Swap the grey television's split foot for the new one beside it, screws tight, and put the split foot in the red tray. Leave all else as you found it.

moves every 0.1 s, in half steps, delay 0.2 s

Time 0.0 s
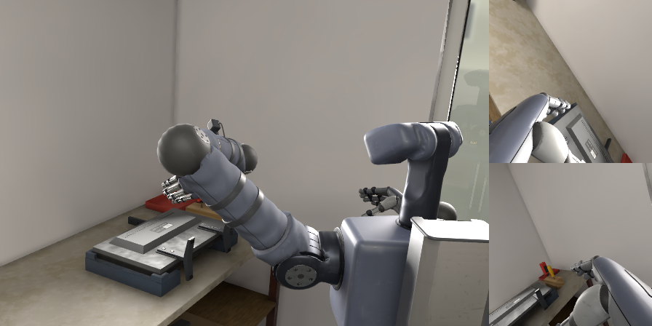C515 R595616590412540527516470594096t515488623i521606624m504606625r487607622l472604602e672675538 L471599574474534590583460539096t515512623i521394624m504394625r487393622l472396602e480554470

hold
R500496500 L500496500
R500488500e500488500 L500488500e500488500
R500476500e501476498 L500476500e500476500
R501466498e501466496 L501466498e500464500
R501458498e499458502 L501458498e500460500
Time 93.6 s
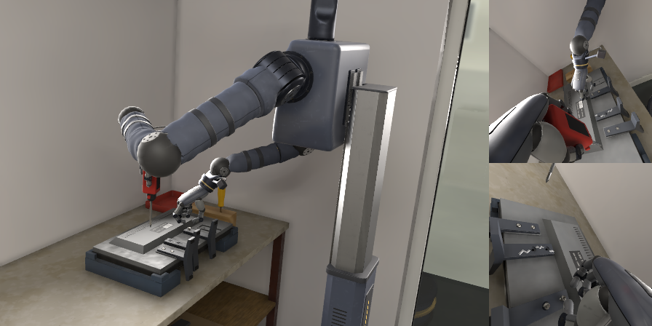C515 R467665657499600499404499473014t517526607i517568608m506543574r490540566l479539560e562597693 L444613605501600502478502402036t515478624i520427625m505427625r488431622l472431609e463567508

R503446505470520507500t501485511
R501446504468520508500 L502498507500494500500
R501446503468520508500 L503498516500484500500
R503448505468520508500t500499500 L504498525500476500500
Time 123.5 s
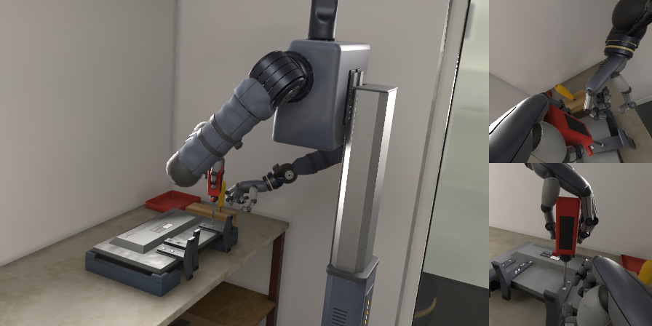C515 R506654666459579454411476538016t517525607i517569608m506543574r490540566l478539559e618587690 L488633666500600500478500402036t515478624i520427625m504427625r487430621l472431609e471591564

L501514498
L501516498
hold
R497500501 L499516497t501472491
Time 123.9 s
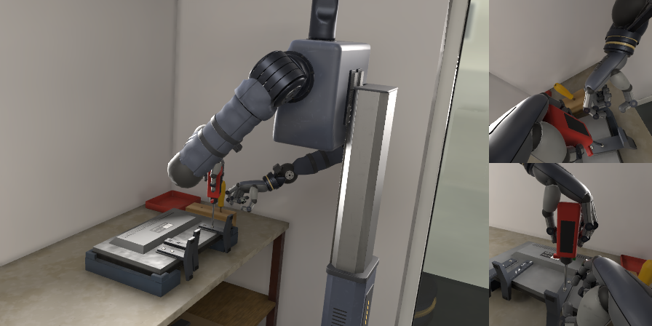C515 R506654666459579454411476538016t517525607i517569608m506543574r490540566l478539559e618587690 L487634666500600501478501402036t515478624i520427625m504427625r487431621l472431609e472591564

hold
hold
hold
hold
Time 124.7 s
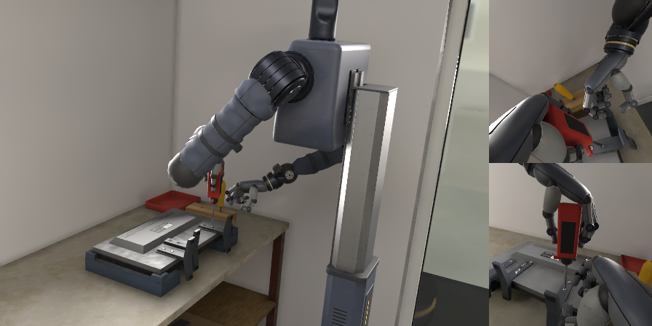C515 R506654666459579454411476538016t517525607i517569608m506543574r490540566l478539559e618587690 L488635666500600501478501402036t515478624i520427625m504427625r487431621l472431609e472591564

hold
L499516497
hold
hold
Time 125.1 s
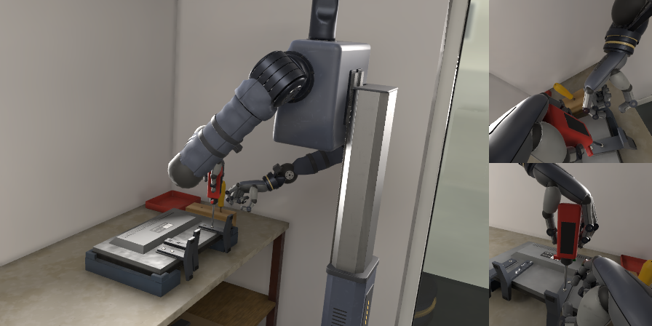C515 R506654666459579454411476538016t517525607i517569608m506543574r490540566l478539559e618587690 L488635666500600501478501402036t515478624i520427625m504427625r487431621l472431609e472591564

L499516496t500472492r500506498
hold
L497516497
L497516497
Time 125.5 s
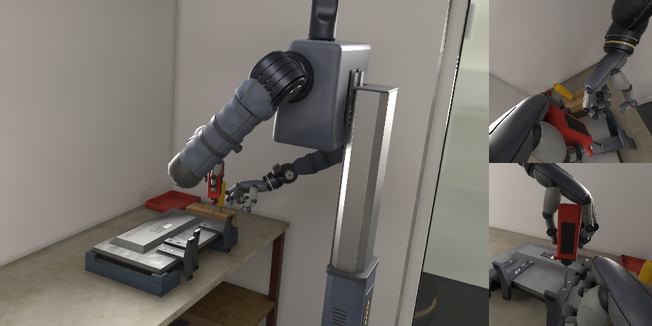C515 R506654666459579454411476538016t517525607i517569608m506543574r490540566l478539559e618587690 L488635666500600501478501402036t515478624i520427625m504427625r487431621l472431609e472591564

hold
L499516496
hold
hold
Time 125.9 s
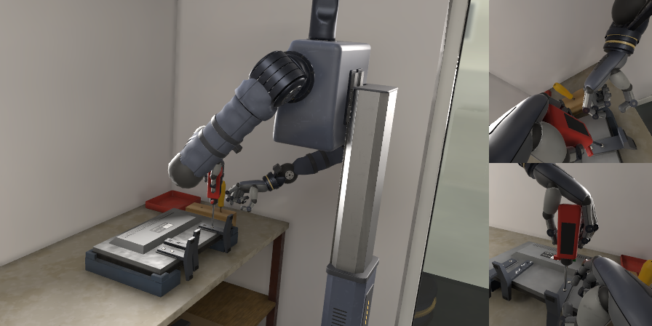C515 R506653666459579454411476538016t517525607i517569608m506543574r490540566l478539559e618587690 L487635666500600501478501402036t515478624i520427625m504427625r487431621l472431609e472591564

L499516497
Lt499472492m501507499
hold
L497516495
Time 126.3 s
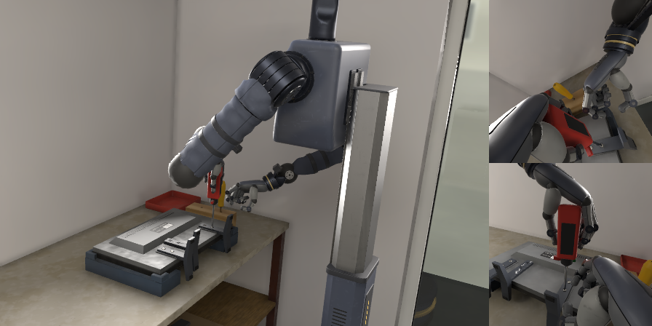C515 R506653666459579454411476538016t517525607i517569608m506543574r490540566l478539559e618587690 L488635666500600501478501402036t515478624i520427625m504427625r487431621l472431609e472592564

hold
L499516496
L499516496497502501500
Lt495471491
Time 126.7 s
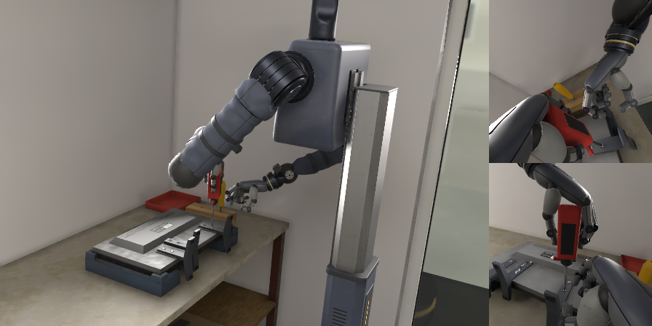C515 R506654666459579454411476538016t517525607i517569608m506543574r490540566l478539559e618587690 L487635666500600501479501402036t517478624i520427625m504428625r487433620l472431609e472592564

L501518496
Lt490472491i501519495
Lt488471491r501501500
Lt487471491
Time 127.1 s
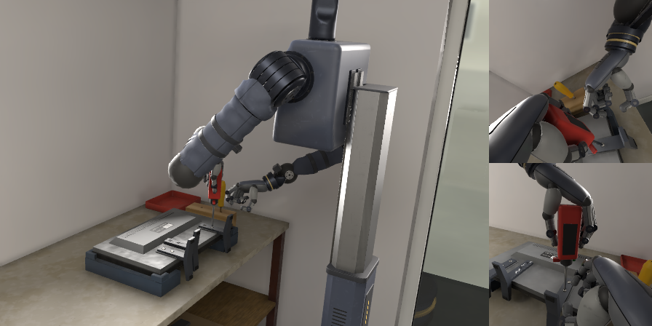C515 R506653666459579454411476538016t517525607i517569608m506543574r490540566l478539559e618587690 L487635666500600501479501402035t522478624i519427625m504430625r487436619l472431609e472592564

Lt486471491
hold
Lt484471490r500502500
L501512496498498499500
L501504496498484499500
L501498498499474502500
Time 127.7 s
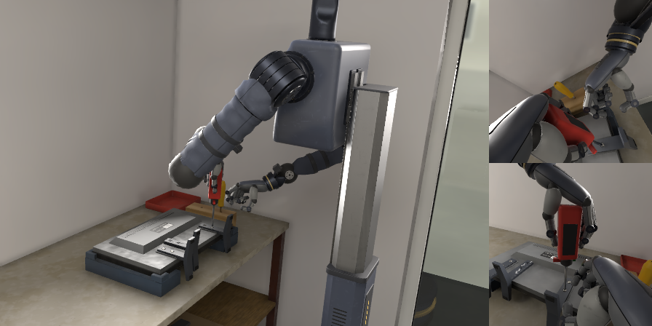C515 R506653666459579454411476538016t517525607i517569608m506543574r490540566l478539559e618587690 L487635666500600501480501402035t521478624i519426625m504430625r487436620l472431609e472592564

L501496498499472502500t486472490i502519495m501506498r501504499
L500494500500472500500
L500492500500474500500
L499492497499476502500t493472491i500517496r501507497
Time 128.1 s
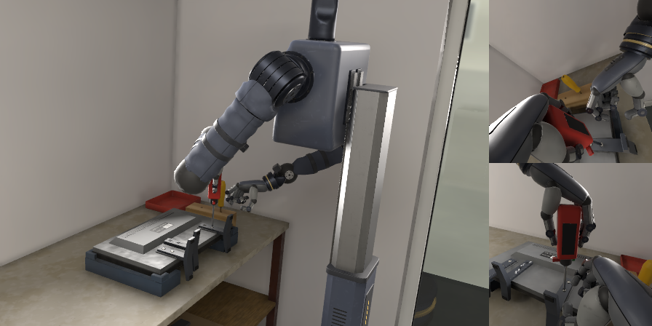C515 R506654666459579454411476538016t517525607i517569608m506543574r490540566l478539559e618587690 L488635666500600500498500400036t515478624i520427625m504427626r487432621l472431609e476595563

L499490497499476502500
L501490498499478502500
L502492501497480501500t501472492i499514497r501508498
L501490503497486501500t504472492m499509497r501508498
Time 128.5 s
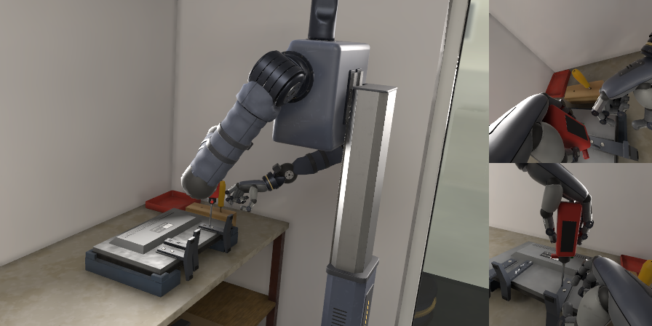C515 R506654666459579454411476538016t517525607i517569608m506543574r490540566l478539559e618587690 L487634666500600500519501402036t507479624i522429625m505426626r487429621l472431609e481598563

L501494503500494500500
Lt505472492
hold
Lt506472492r501507498
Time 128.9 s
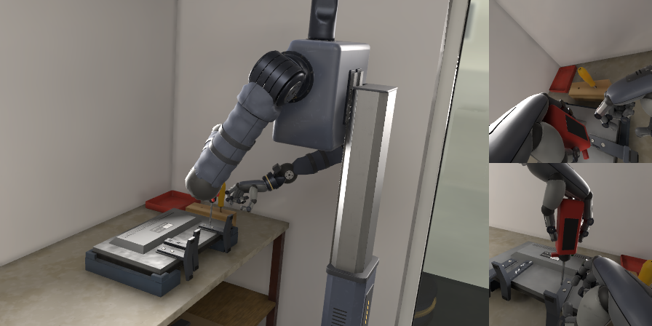C515 R506654666459579454411476538016t517525607i517569608m506543574r490540566l478539559e618587690 L487633666500600500529500404036t508479624i522429625m505426626r487428621l472431609e483599564

L501488498
L501472498
L500454500t505471492i499515496
L499440497
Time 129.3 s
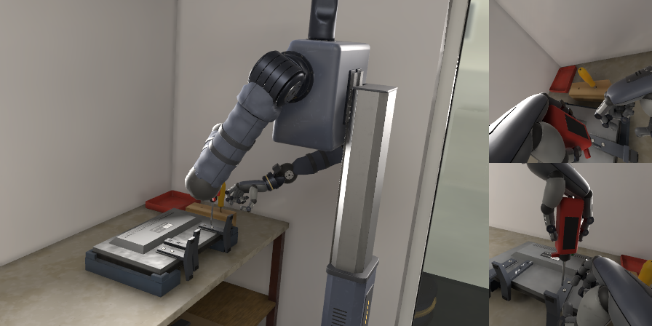C515 R505654666459579454411476538016t517525607i517569608m506543574r490540566l478539559e618587690 L487632666500600500529500404037t510479624i522428626m504427625r487429621l472431609e483599564

L490438486500504500500
L476448471500510500500
L464464456500514500500t505471492
L457478446498516499500
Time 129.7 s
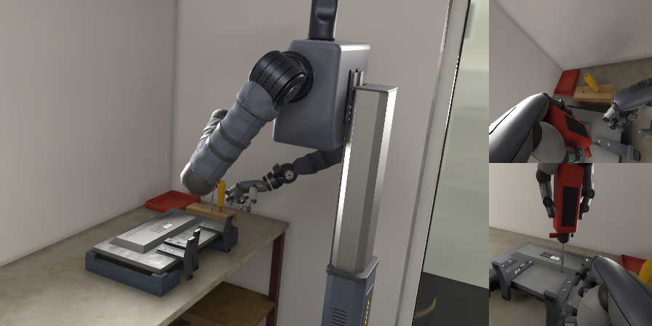C515 R506654666459579454411476538016t517525607i517569608m506543574r490540566l478539559e618587690 L486620664500600500527500404037t512479624i521428626m504427625r488429621l472431609e480597566

R502484501 L457488441498518499500
R506456506 L456490443501518498500
R501432509504500501500 L456490443501518498500
R490416509509502503500 L458488444500518500500e469470435
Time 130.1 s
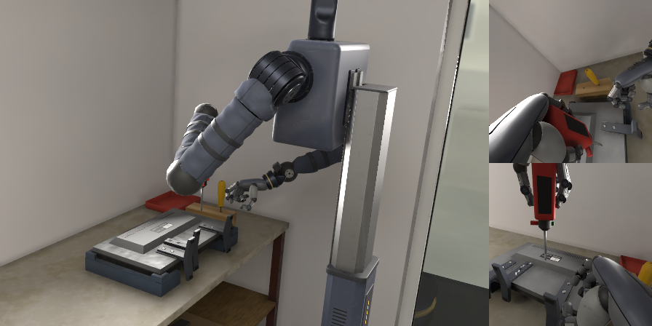C515 R506651667459579454411476538016t517525607i517569608m506543574r490540566l478539559e618587690 L477616652500600500514500401037t513478624i521428626m504427625r488430621l472431609e473593555

R473422504520506504500 L456490443500518500500
R454446497530508506500 L454490442500518500500
R442466495534508507500 L455490440500518500500t505471491i499517495
R438472496534510507500 L457490441501518498500
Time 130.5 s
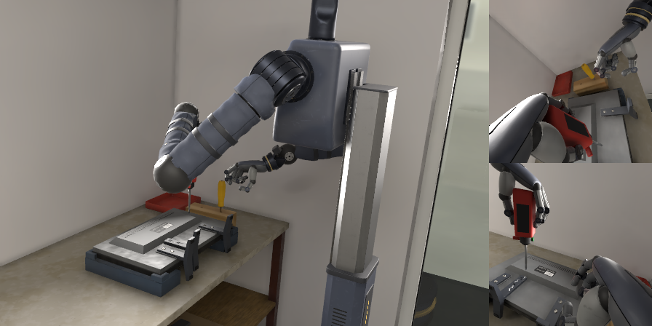C515 R502635669456582464412470537016t517525607i517569608m506543574r490540566l478539559e623586685 L467614640500600500500500400037t513478624i521427626m504427625r488430621l472431609e466587541

R438472496534510507500 L455490445499518497500
R441472495535510508500 L455490445498518499500
R441472495535508508500 L457490446500518500500
R441474493534508507500e439532435 L460490449500516500500
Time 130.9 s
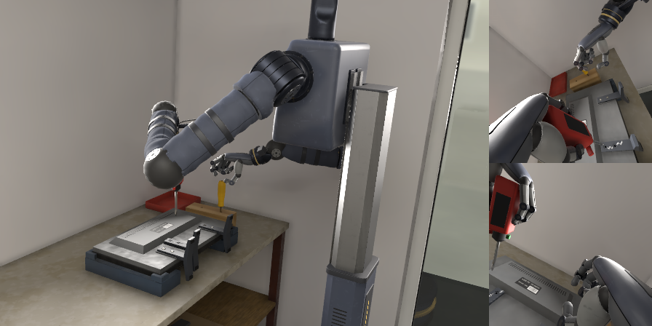C515 R490630669451586486416458535016t517525607i517569608m506543574r490540566l478539559e614600666 L459612629501600500488500401037t515478624i521427625m504427625r488431621l472431609e463581529

R446478492530508506500e446524454 L467492455500514500500
R457482496525506506500e456516475 L474494466500510500500
R473488499516504503500e472508489 L484494478500508500500
R489494501506502502500e487504496 L494496492
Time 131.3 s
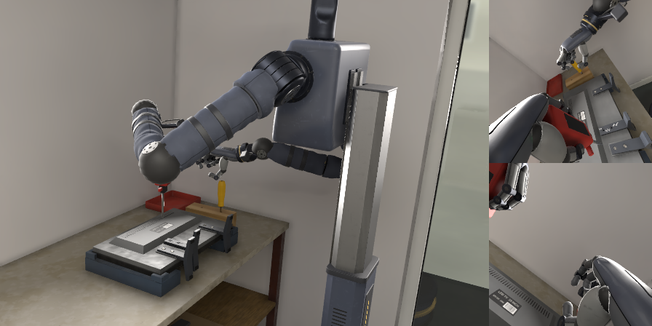C515 R476623668446583513421445527016t517525607i517569608m506543574r490540566l478539559e602607652 L449610617501600501475501403036t516478624i521427625m504427625r488431621l472431609e462575520

Re498500499 L500498500498500499500t502472492
L502498501
hold
B500500498
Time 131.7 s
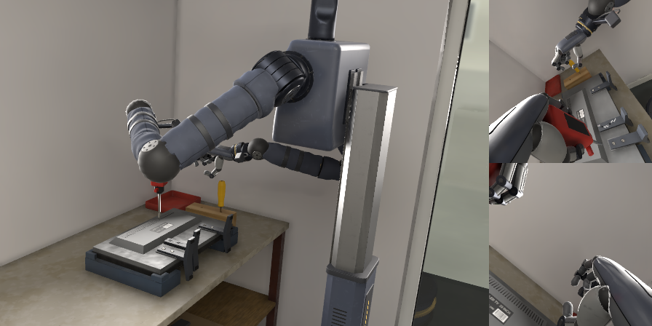C515 R473622668445582517422443525016t517525607i517569608m506543574r490540566l478539559e598608651 L448610615501600500473500404036t516478624i521427625m504427625r488431621l472431609e462574518

B500500490
B500500478
B500500466
R503500503 L503498505t501472491m500508498 B500500456
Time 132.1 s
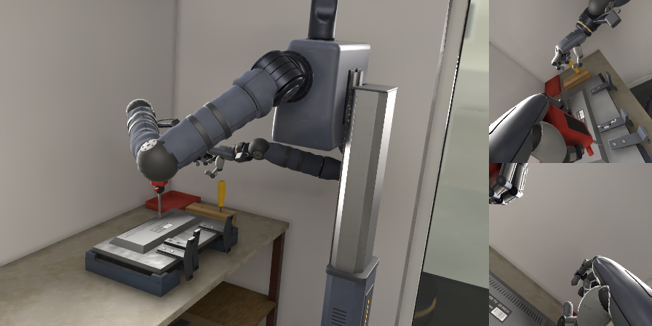C515 R474622669446582518422443526016t517525607i517569608m506543574r490540566l478539559e599608650 L448610616501600500472500404036t516478624i521427625m504427625r488431621l472431609e461574519

R503500503 B500500447
B500500438
L502496501 B500500432
B500500427
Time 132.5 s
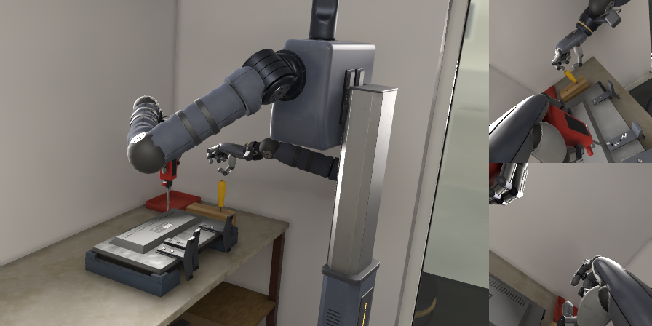C515 R487622682449582526427443537016t517525607i517569608m506543574r490540566l478539559e606608646 L453610634501600500458500409036t515478624i521427625m504427625r488431621l472431609e453574533

B500500424
R502500501 B500500422
R502500501500502500500 L502498501 B500500422
B500500424
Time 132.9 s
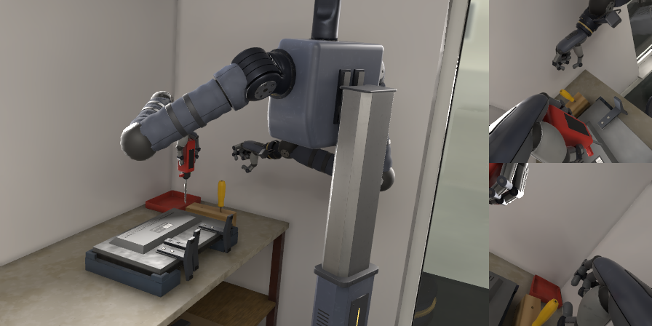C515 R509622697456582536437443553016t517525607i517569608m506543574r490540566l478539559e617608636 L465610658501600499439500421036t515478624i521427625m504427625r488431621l472431609e443574559

B500500428
B500500433
B500500440
B500500448
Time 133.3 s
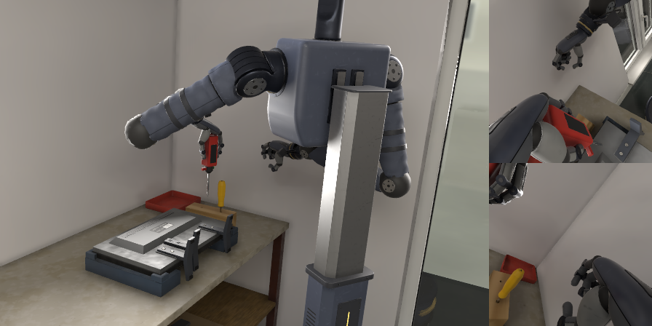C515 R535622708466582546451443566016t517525607i517569608m506543574r490540566l478539559e625608622 L483610679501600499422500437036t515478624i521427625m504427625r488431621l472431609e439574588

B500500457
B500500468
R499498497 L499498497 B500500479
L497498497 B500500491
